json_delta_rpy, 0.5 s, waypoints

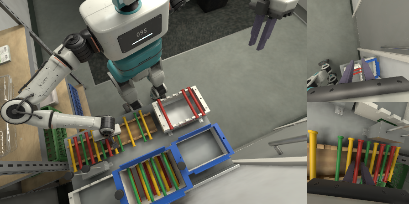R 318 -403 29, -7 -33 -94, -19 -92 34, 24. L 448 338 419, 34 -7 -94, 92 -20 34, 30. Base. Camera 589 -220 912, -33 18 -93, 56 82 -4

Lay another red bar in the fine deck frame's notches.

{"right": {"position": {"x": 0.4, "y": -0.1, "z": 7.5}, "rotation": {"roll": 0.1, "pitch": -0.1, "yaw": 0.0}, "grip": 0.00}, "left": {"position": {"x": 0.0, "y": 0.3, "z": 0.1}}, "base": {"forward": 0.2, "left": 0.0, "turn_left": 0.0}}
